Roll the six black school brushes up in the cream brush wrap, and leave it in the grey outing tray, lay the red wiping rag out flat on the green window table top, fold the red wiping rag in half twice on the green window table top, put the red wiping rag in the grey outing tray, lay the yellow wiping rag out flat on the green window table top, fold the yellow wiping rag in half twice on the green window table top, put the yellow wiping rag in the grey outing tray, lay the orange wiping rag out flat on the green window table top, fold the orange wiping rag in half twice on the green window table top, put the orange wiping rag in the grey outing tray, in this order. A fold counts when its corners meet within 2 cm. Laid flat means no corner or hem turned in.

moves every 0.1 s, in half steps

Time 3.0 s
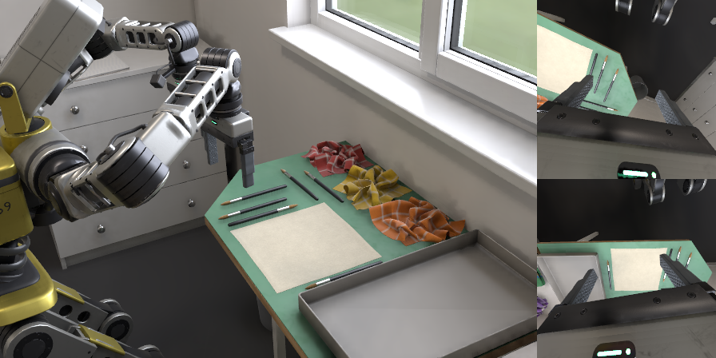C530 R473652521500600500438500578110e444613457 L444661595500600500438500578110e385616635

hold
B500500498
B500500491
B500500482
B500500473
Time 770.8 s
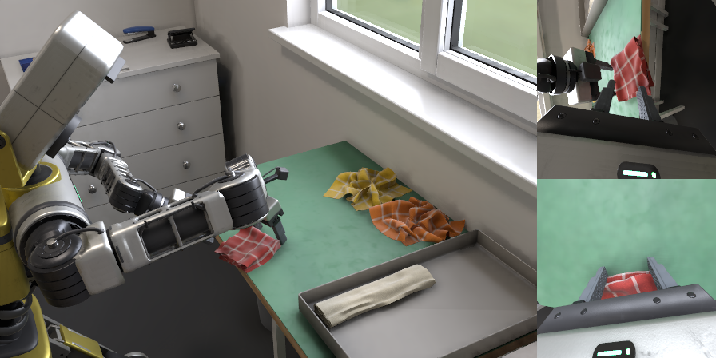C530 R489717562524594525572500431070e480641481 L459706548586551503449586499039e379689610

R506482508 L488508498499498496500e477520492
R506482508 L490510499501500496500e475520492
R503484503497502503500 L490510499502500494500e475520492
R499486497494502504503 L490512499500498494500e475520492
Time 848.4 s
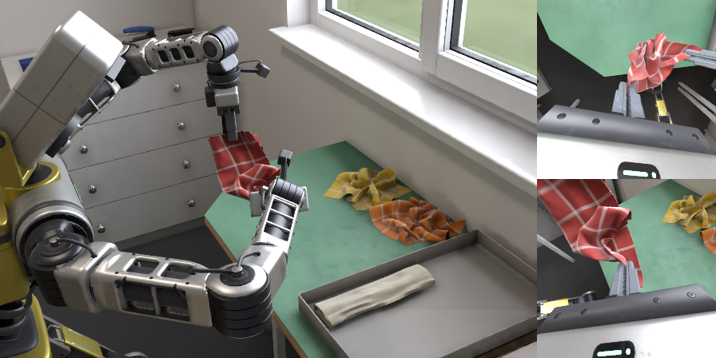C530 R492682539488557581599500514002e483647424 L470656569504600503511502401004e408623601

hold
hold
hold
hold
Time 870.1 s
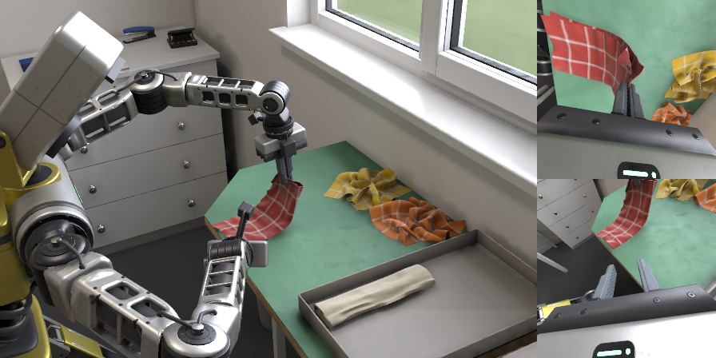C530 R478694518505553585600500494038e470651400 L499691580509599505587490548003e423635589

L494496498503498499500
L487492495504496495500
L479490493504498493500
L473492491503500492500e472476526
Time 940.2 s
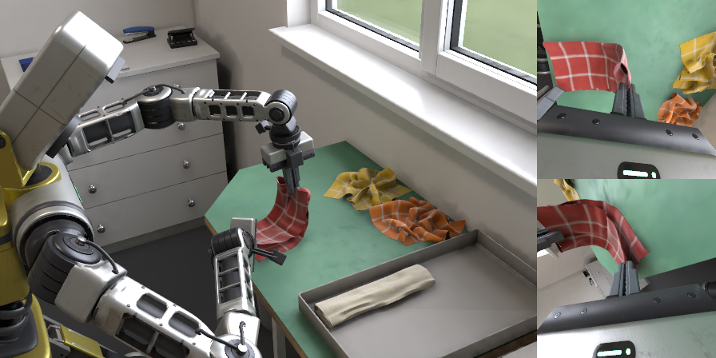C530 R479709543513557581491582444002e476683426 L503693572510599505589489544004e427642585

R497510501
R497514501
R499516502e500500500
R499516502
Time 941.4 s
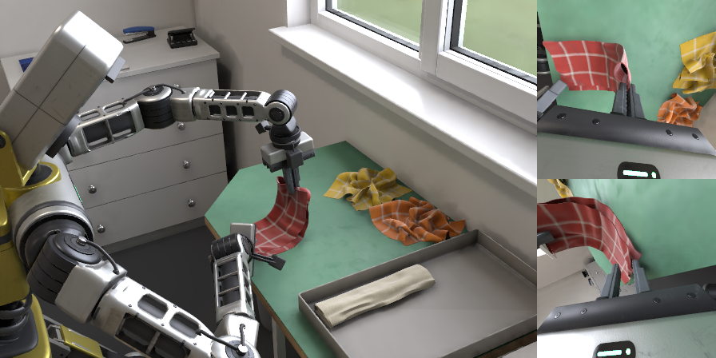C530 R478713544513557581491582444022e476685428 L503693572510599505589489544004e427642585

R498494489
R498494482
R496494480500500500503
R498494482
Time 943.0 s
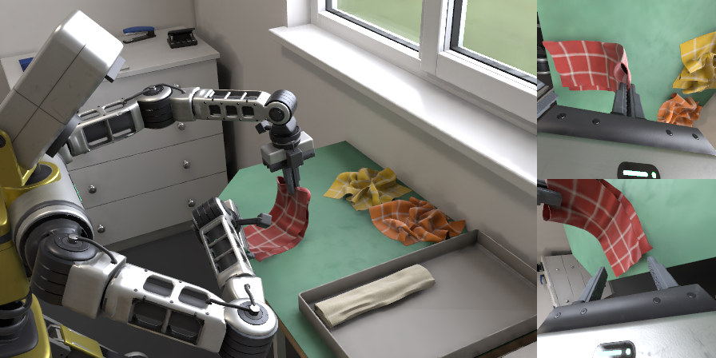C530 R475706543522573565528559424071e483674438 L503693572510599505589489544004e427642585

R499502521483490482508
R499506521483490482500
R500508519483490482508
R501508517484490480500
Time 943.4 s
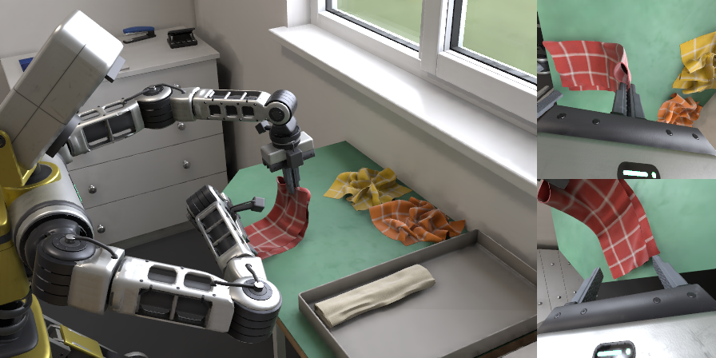C530 R475707547528577557541544420087e485671448 L503693572510599505589489544004e427642585

R501510515484490480507
R501508515483490482500
R501510515483490482508
R500508513483490482500e501480540
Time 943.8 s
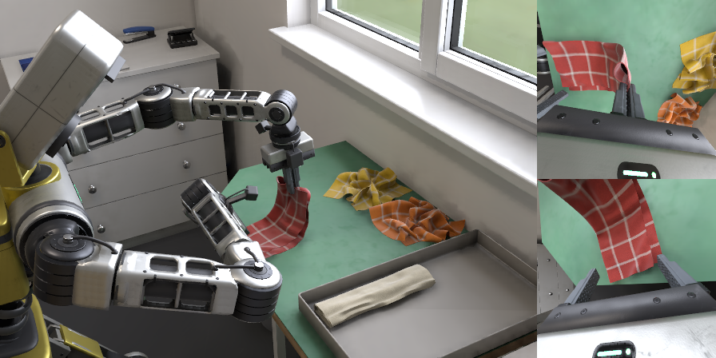C530 R475709550535579550552527419102e485669457 L503693572510599505589489544004e427642585

R501508511483490482508
R501506509483490482500
R500506506483490482500
R501504504489494488500
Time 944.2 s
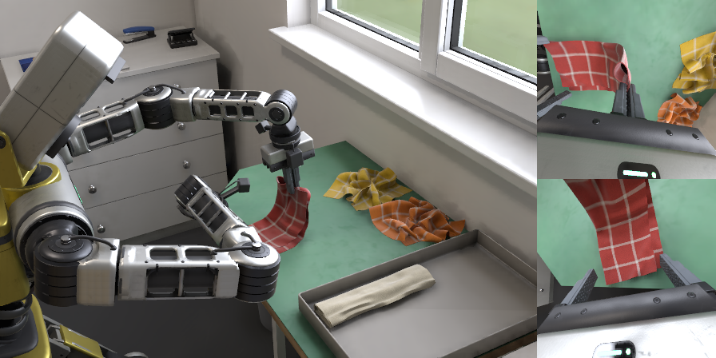C530 R475710552543580542561509421110e485665465 L503693572510599505589489544004e427642585

hold
hold
hold
R501504503500496500500
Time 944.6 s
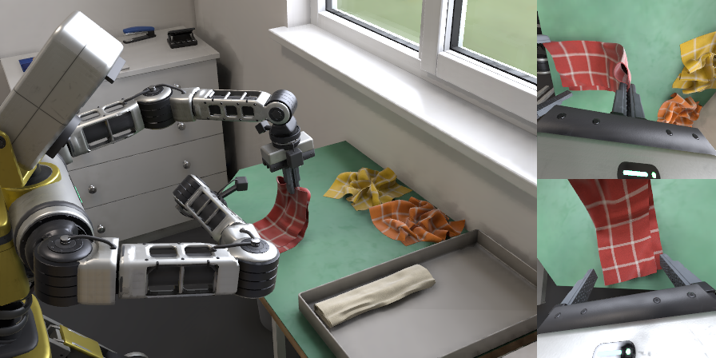C530 R475711552544580542562507422110e484665466 L503693572510599505589489544004e427642585

R502510505500492500500
R504512506500490500500
R504512506500492500500
R503510503500494500500
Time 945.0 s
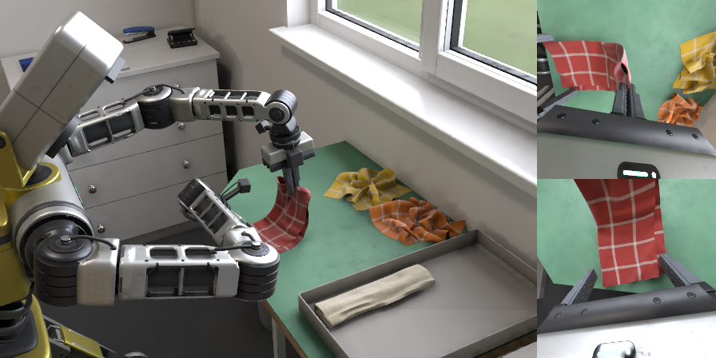C530 R476713554541580544567507426110e485666464 L503693572510599505589489544004e427642585

R500510500
R500510500
R499512502
R499510502
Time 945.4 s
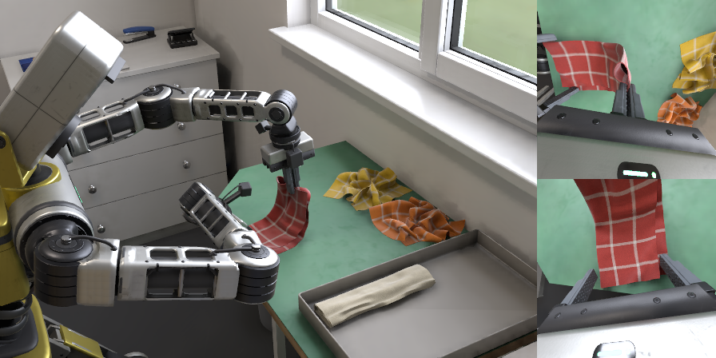C530 R476715554541580545567507426110e484667464 L503693572510599505589489544004e427642585

R500508500
hold
R500504500500500500496
R501504498
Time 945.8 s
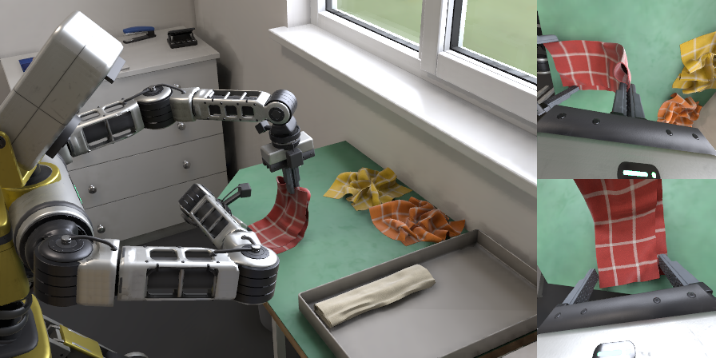C530 R476716554541579544567506426106e484668464 L503693572510599505589489544004e427642585

R501504496499500502496
R501504496
R503504497500500500495
R504504495
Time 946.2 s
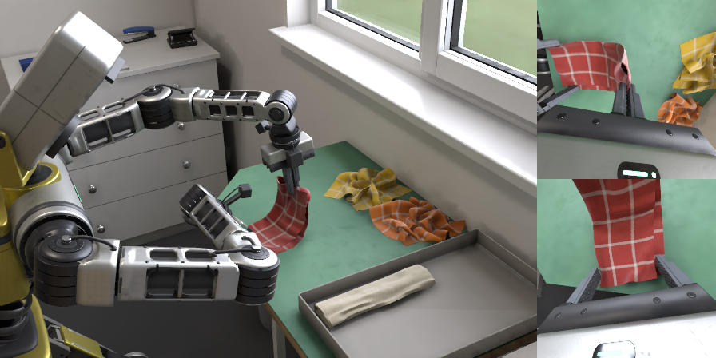C530 R477716553542579544567506426097e484667464 L503693572510599505589489544004e427642585

R504504495498500499497
R504506495496500499500
R504506495495500496496
R504506495495500496500
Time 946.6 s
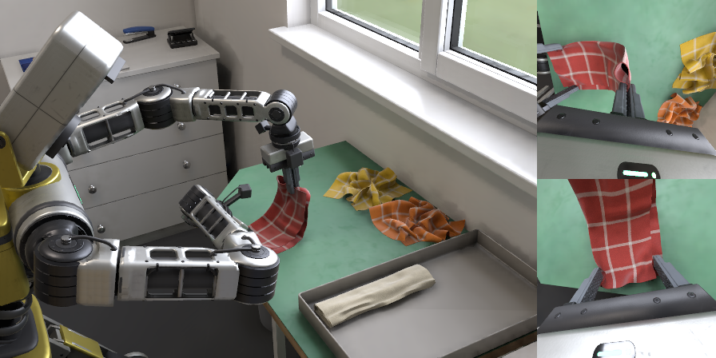C530 R477716552543579542568502426090e484667464 L503693572510599505589489544004e427642585

R501506496
R501504498498500499500
R501504498
hold
hold
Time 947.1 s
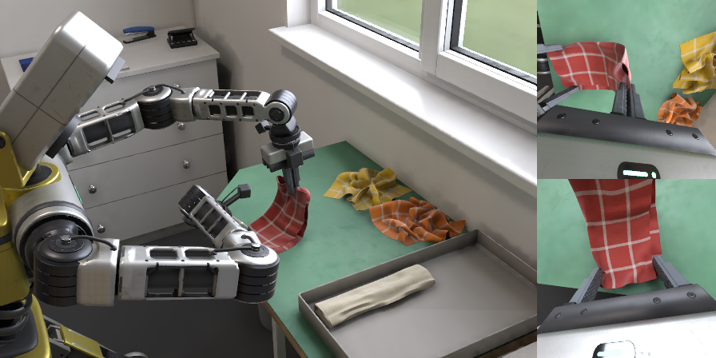C530 R477716552544579542568501427090e484667464 L503693572510599505589489544004e427642585

R501502498496500499500
R501500498493500496504
R501496498490500492500
R501494498487500489507
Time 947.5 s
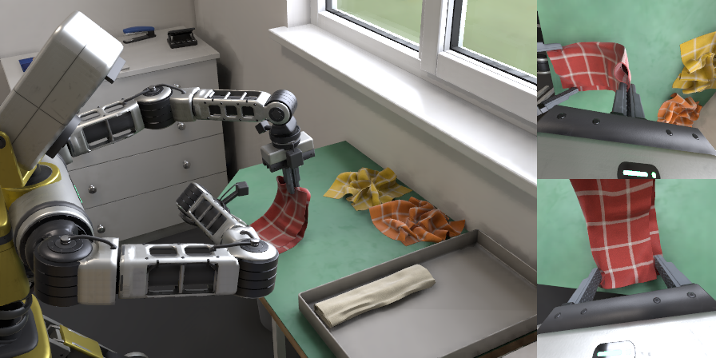C530 R477716552547580538568495427100e484666466 L503693572510599505589489544004e427642585

R503492497486502487500
R503492497486502487507
R506492496487500489500
R504492495489500490500
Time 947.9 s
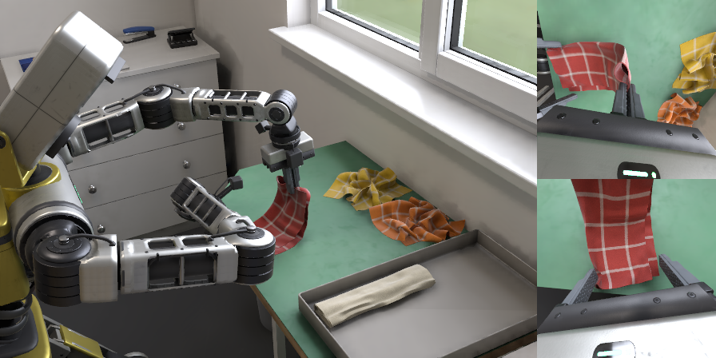C530 R478714551554578530566482428107e483663471 L503693572510599505589489544004e427642585

R503496497492500493500
hold
hold
hold
R497498503
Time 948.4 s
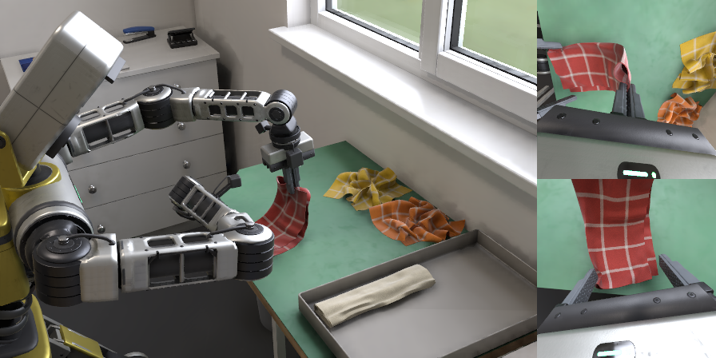C530 R478713551556578528566479428107e483662473 L503693572510599505589489544004e427642585

R496494507
R492492510
R492492510
R493488508
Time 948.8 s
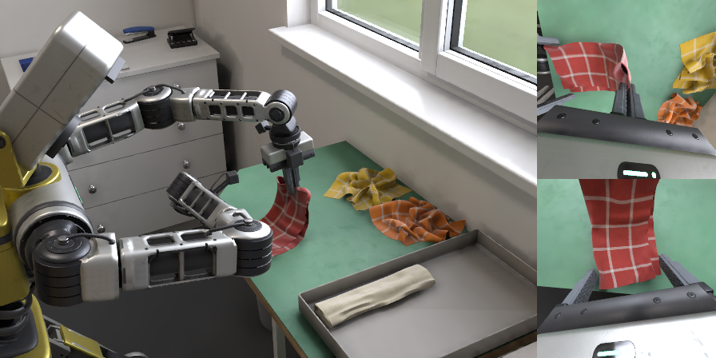C530 R477712553556578528566478428107e482662475 L503693572510599505589489544004e427642585

R496482505
R497478503
R497480503e501482504
R497488501
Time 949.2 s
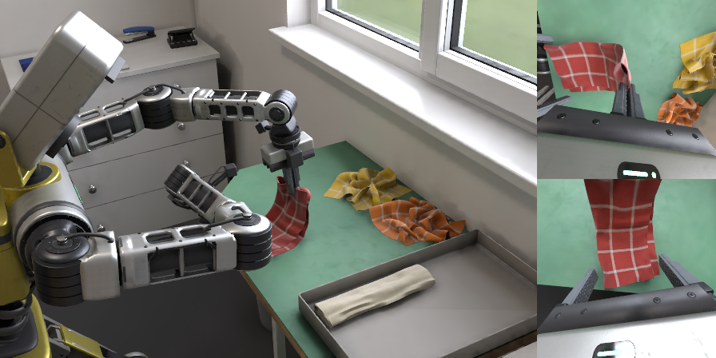C530 R476708553556578528566479428107e482659476 L503693572510599505589489544004e427642585

hold
hold
hold
R501496492506500506494
R501492484514498513487
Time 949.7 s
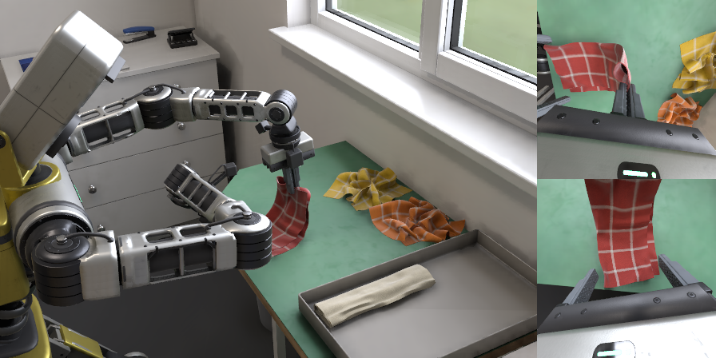C530 R476707553555578529566481428101e483659475 L503693572510599505589489544004e427642585

R502488475518496517500 L500500500
R499488472518496517493
R498486468518496517500
R502486465516496516494
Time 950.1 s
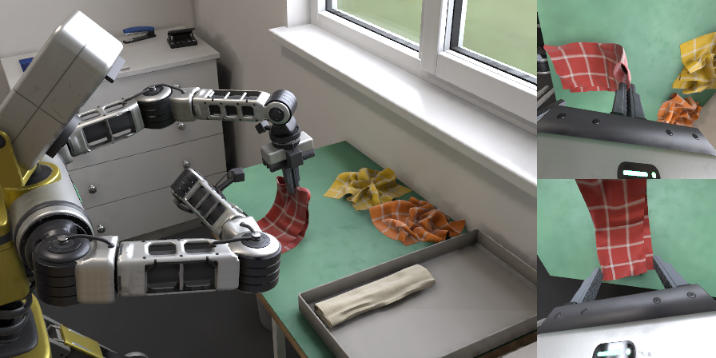C530 R476705547544580541570499428087e486660461 L503693572510599505589489544004e427642585

R503484461516496516500
R503484459516496516493
R502484456517498518500 L498496499503494499500
R505484455518498517494 L496490501503490499500
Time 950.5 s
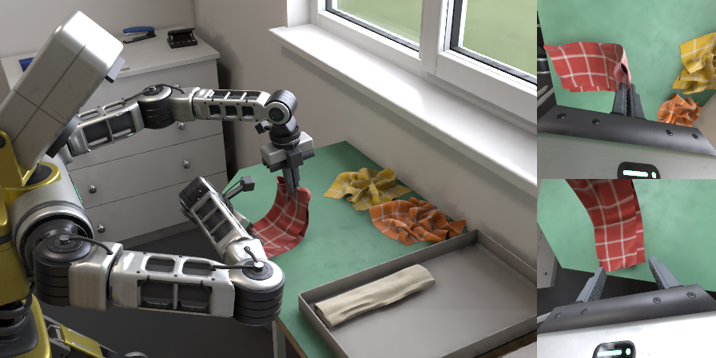C530 R477701538533579552570516431074e487662444 L503693572510599505588489545004e427642585

R507486454516496516500 L492488499503488497500
R508488452516496516493 L491490497506488496500
R508488452516496516500 L489494496506488496500
R510488453518496517493 L487494495504488493500
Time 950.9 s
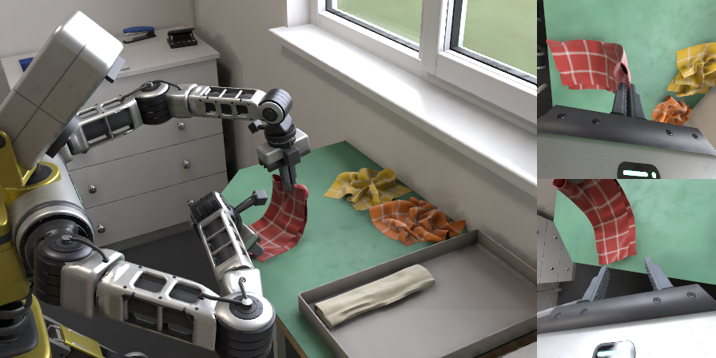C530 R478698528522575562569532436061e483662424 L501691571512599510584485552004e426640587

R511490455517496518500 L484496490505486491500
R510492457515496518494 L482496485506486489500
R512492460516496516500 L479498482506488489500
R513494462518496517493 L475498481506490487500e483484519
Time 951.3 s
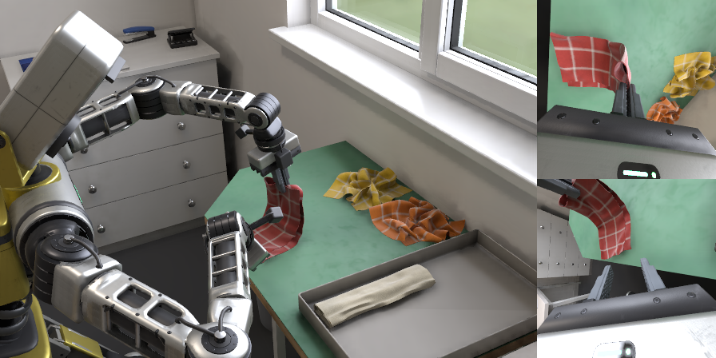C530 R481696519511570571566548442048e474661408 L497690569518597515577476559004e422639592

R512496466518496517500 L472502476509494486500
R510498470516496516493 L472506476511496485500
R510498476516496516500 L472512476512498483500
R509498480516498516500 L472516478514498484500
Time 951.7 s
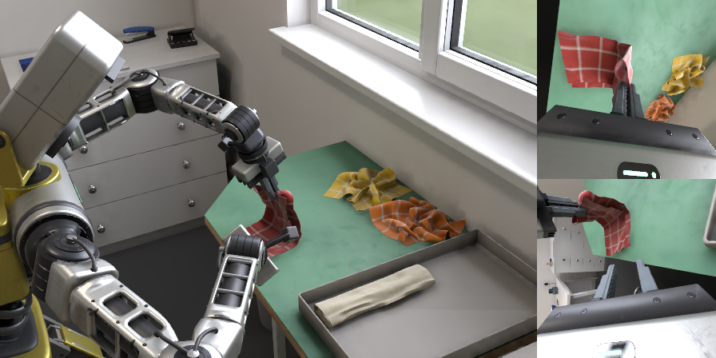C530 R483695512501561579561563451035e467659398 L491691563529593524571463560004e419636595

R506498487511498510500 L472516478514500484500
L475518479513500486500
R500500500500500500500 L479520482511500485500
L479524482514500484500
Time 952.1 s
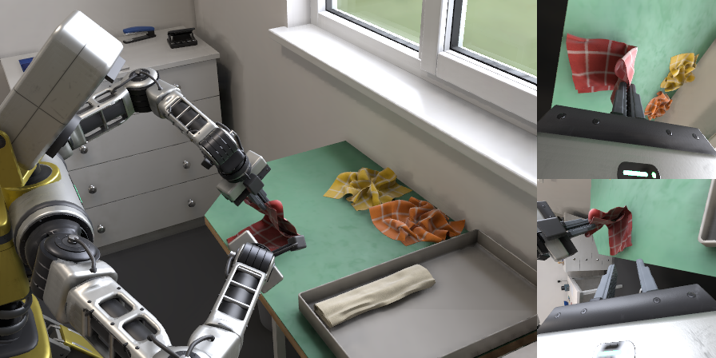C530 R484695511498557582558568455035e465659396 L486695559539586533566449555004e419636596

L481524483514500484500
L482526485514500484500
L484526486514500484500
L484524486513500486500e514504484
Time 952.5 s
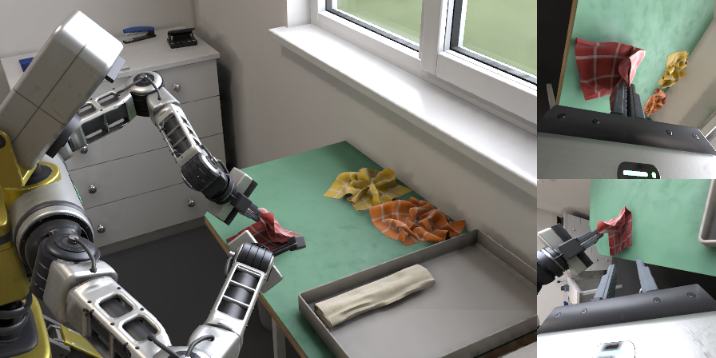C530 R484695511498557582558567455035e465659396 L482701556550576541558435549004e421638593

L487522489511500487500
L490520492511500487500
L490520492510500489500
L490516492510500489500
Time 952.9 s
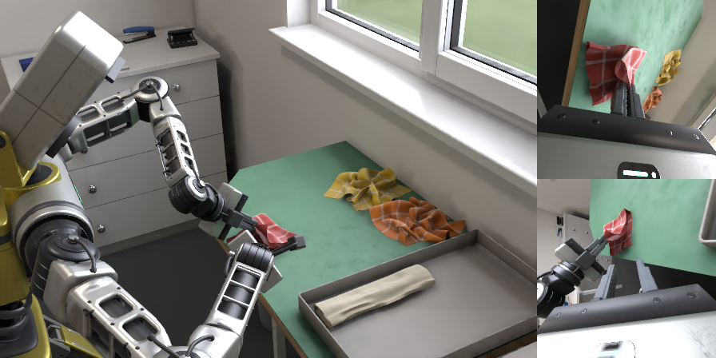C530 R484695511498557582558567455035e465659396 L480705554557568547552426544004e424640590

L490516492510500491500
L494514494507500492500
L497508497504500495500
L498502499
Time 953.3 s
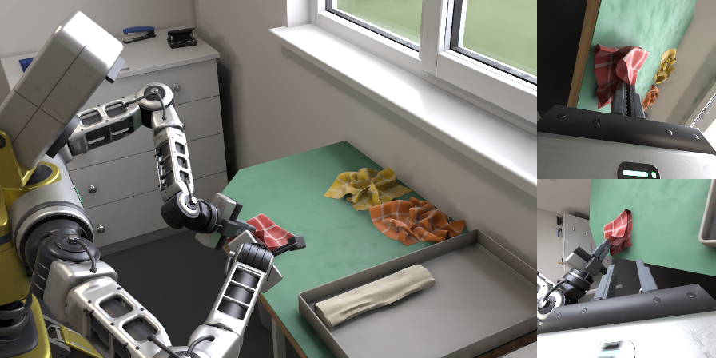C530 R484695511498557582558567455035e465659396 L478708552560561551547421540004e426643587

hold
hold
hold
L498506499504500495500
L498512499508500490500
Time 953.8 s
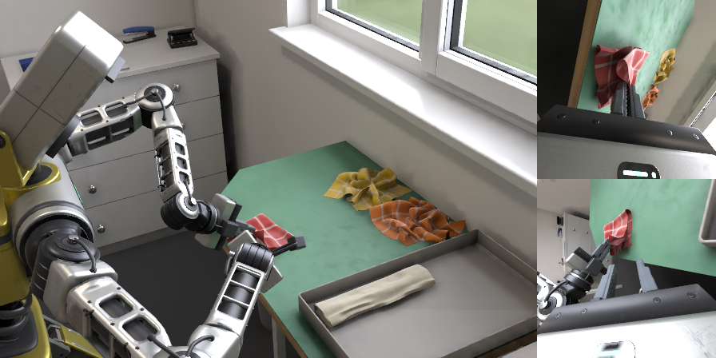C530 R484695511498557582558567455035e465659396 L478708552561560551546420539004e427643586

L496516499510500489500
L498516499510500489500
L498516499508500490500
L496516499508500490500
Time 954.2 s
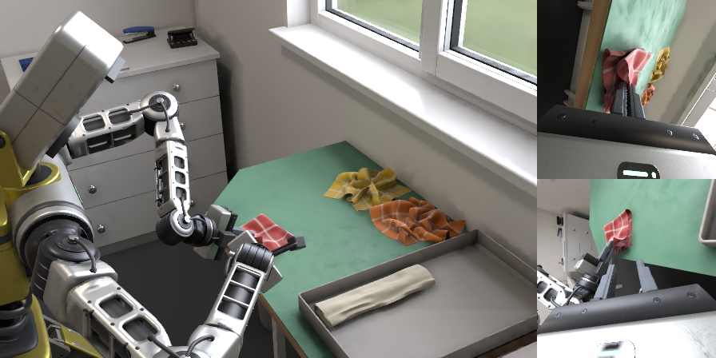C530 R484695511498557582558567455035e465659396 L477712552566552555539414533004e429647583

L496516501510500489500
L496514499510500491500
L498508499504500493500
L500502500
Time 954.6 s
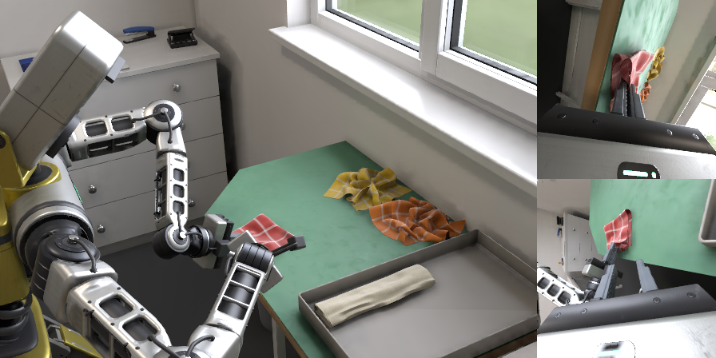C530 R484695511498557582558567455035e465659396 L477714552569544558533410528004e430650580

hold
hold
L502496501500500500512e502490494
L503490503500500500516e500484500
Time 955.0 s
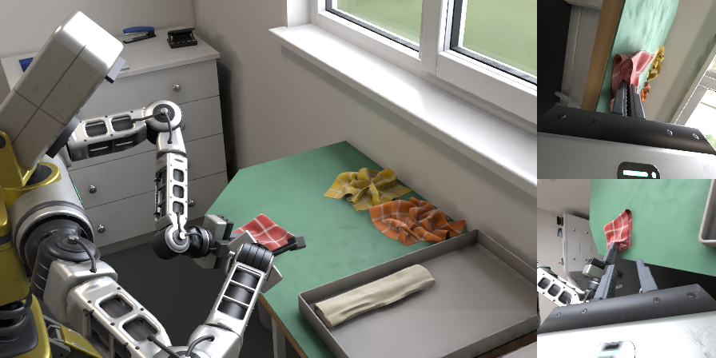C530 R484695511498557582558567455035e465659396 L477714552569543558533410528008e431650579

L503490503
L501496503
L497496497499500502500
L492496493499500504500
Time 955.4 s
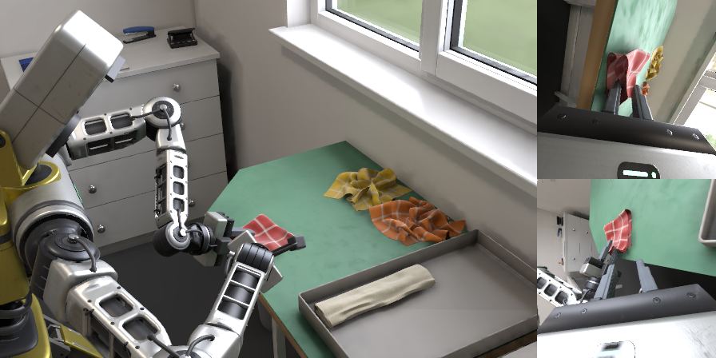C530 R484695511498557582558567455035e465659396 L477713552569544558534410528020e430648580

L487498489497500503500
L485498489497500503500
L484498486496500505500
L484498486496500505503
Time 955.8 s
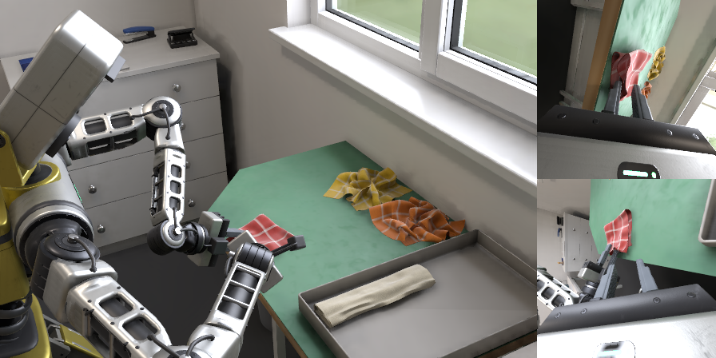C530 R484695511498557582558567455035e465659396 L474712550568547556536412530020e430648580

L487500489497500503500
L488498492497500503500
L487492494
L486484497497502501505
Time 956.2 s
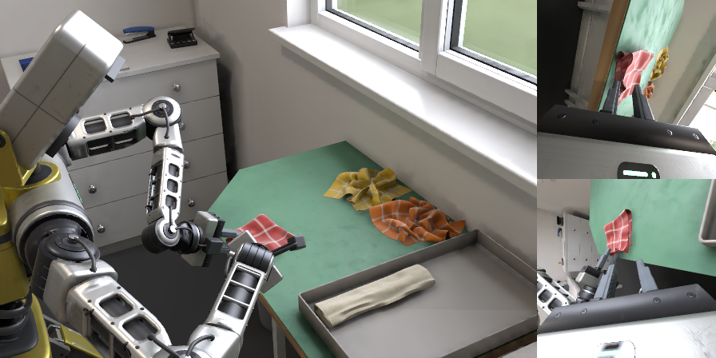C530 R484695511498557582558567455035e465659396 L471711548567550555538413532023e430648580

L484478499496504501500
L482476498496506501500
L484478499496506501500
L485482499
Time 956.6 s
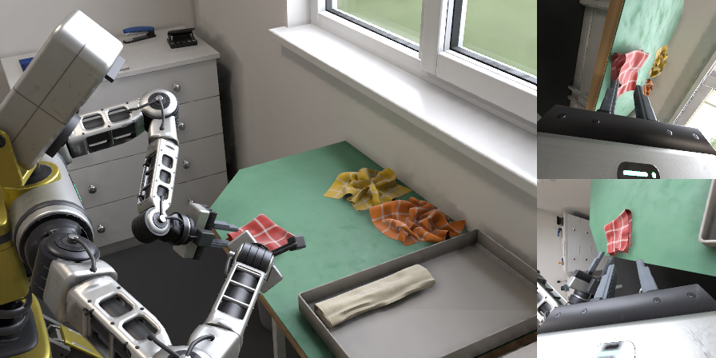C530 R484695511498557582558567455035e465659396 L467706547568552551540415533028e428645583

L492490499497502501500
L498496499498500499503
L500498500500500500500
hold
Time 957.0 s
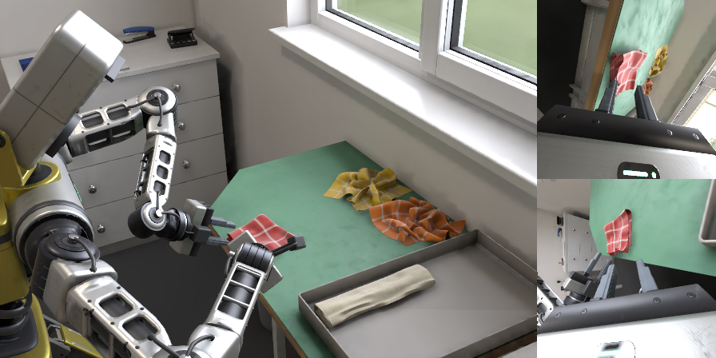C530 R484695511498557582558567455035e465659396 L466705547569553550540415534031e428644584

hold
hold
R499502502497502501500 L502500501498502499500
R501502503497504503500 L501500503494502498500
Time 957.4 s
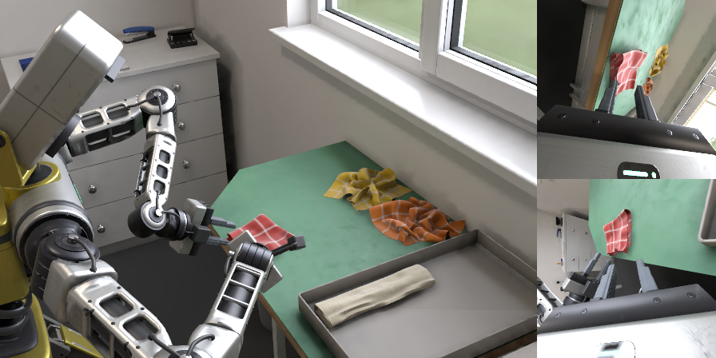C530 R484695511498558582557567453035e465659396 L466705547569553549541415534031e428644584

R502502505495506509500 L502500505491504497500
R504502506492508512497 L502498505486508497503
R505502510486512516500 L502496505480510497500
R504502512483516519500 L502496507473512497500e459488552
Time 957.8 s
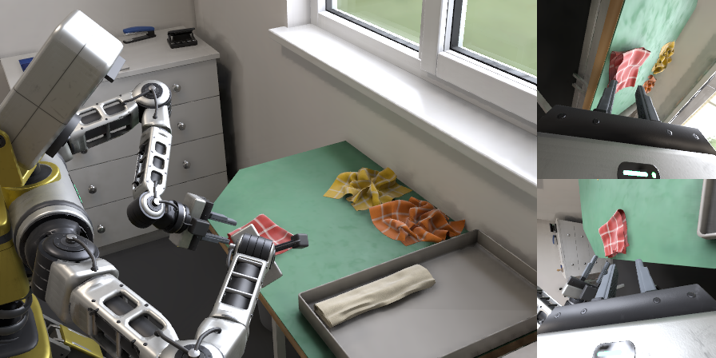C530 R485696513498564577547568444032e468659399 L467704548573557538541419542034e423643591

R506504515480518521500e528492529 L503496510471512499500
R507506515480520521495 L505496510472512501504
R507506517480522521500 L505496510472512503500
R507510517480524521497 L507498511472512503500
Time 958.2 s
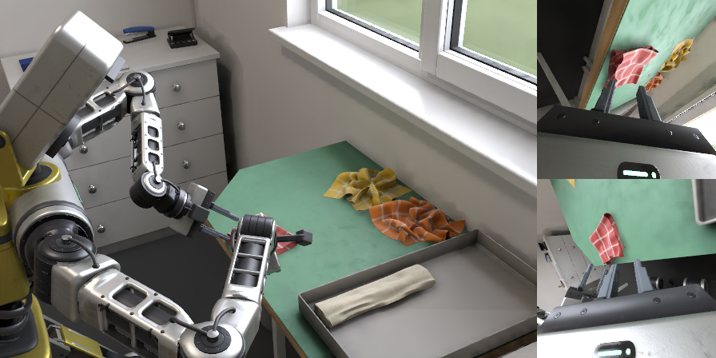C530 R486697516498574567527565429023e474658407 L468704550575564519546430555038e412641603

R507508522481524519500 L509496511473512506500
R507508522479524518497 L509498511475512506505
R507510523479524518500 L511498512474512508500
R507512523480526516497 L511500512475510511503
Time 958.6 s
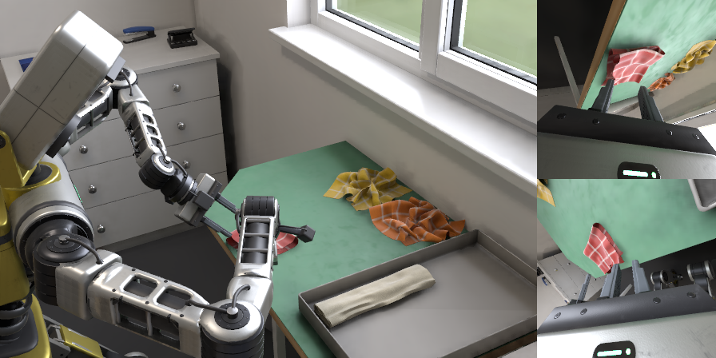C530 R487699521499583555504555417017e480657417 L470703553572569500554444563046e400640612

R507512523480526516500 L511500512477508513500
R506512525480526514497 L511502510478510514503e471484511
R506514525480528514500 L513504511478510514500e479480506
R504514525481528513496 L515504511480508514500
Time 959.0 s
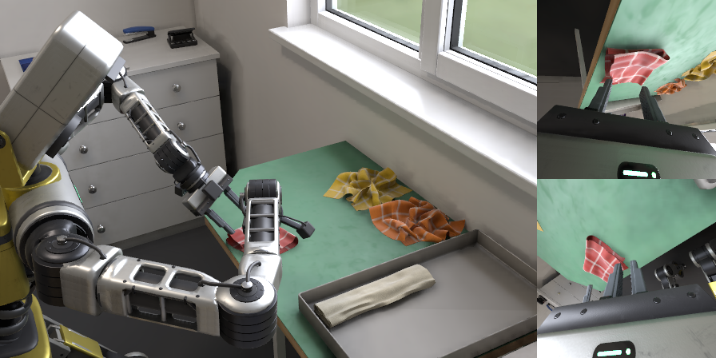C530 R489702526499590543481542411010e485656429 L473704555564575484563460567049e393637615

R504514525481528513500 L513506511482506517500
R504514527480528510500 L514506509483506518505
R504516527480528510500 L514508507485506518500
R502516524480528508497 L516508508487506519500
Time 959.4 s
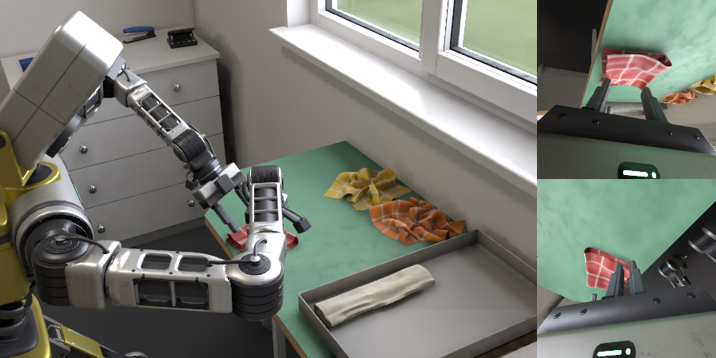C530 R489705531499596529460526412005e487655442 L476705557554580472570477568054e394634614

R502516524480530508500 L516508508489506520500
R500514523481530506500 L513508506489506520503
R499514521482530504500 L511508506491506520500
R502514520482530504495 L509506503494504519500
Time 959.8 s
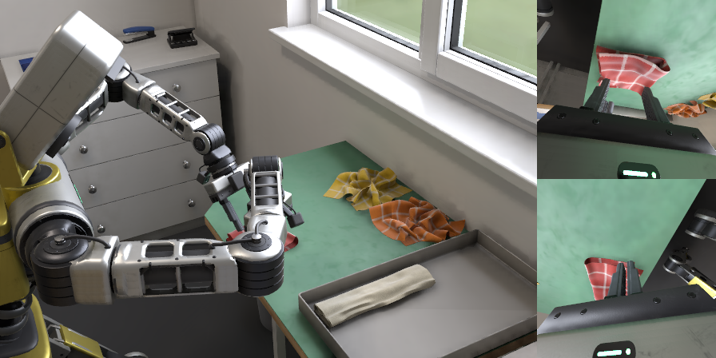C530 R490708536500599515441512420000e488654454 L479707559540584464575492566057e397636613

R502512518482530504500 L508506503497504516500
R499512515482526502500 L508506503498502512500
R500508513485522499500 L506504502497502508500
R501506511489518501500
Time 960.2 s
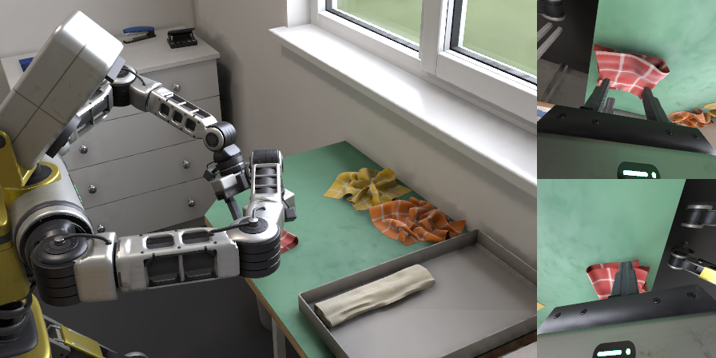C530 R490710539500600503427502432000e486654465 L480708559533586462577499564057e400639611

R500504506492512499500 L502508501499500502500
R499506504496506501500 L502514501
R501508503 L500520500
R499510502 L500522500
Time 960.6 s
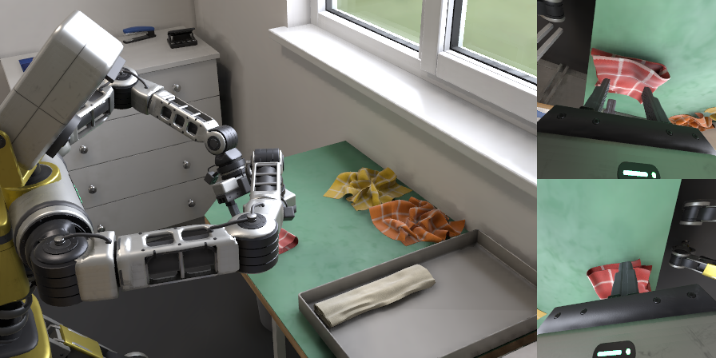C530 R490712540500600500424500435000e485654468 L480711559533586462576500564057e401640611

R497514501 L500526500e508506496
R499516502 L500526500
R499516502 L500520500
R499512502 L500516500
